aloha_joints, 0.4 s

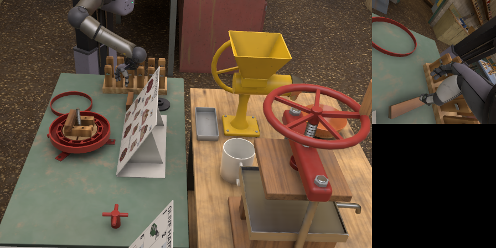R joints 97 77 56 100 -72 -92 -139, 310 -337 123, -1 -7 -100, -94 34 -1, 49, tips 12 8 104, 20 70 105, 5 71 105, -8 34 55. Torso joints 828. Base. Camera 1346 -1772 1225, -35 72 -60, 88 47 6
[1.696, 1.337, 0.972, 1.753, -1.248, -1.614, -2.431, 0.61, 0.012, 0.008, 0.104, 0.020, 0.070, 0.105, 0.005, 0.071, 0.105, -0.008, 0.034, 0.055, 0.828, 0.000, 0.000, 0.000]

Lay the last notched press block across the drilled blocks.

[1.596, 1.077, 0.939, 1.865, -1.546, -1.609, -2.842, 0.61, 0.012, 0.008, 0.104, 0.020, 0.071, 0.105, 0.005, 0.071, 0.105, -0.008, 0.034, 0.055, 0.828, 0.000, 0.000, 0.000]
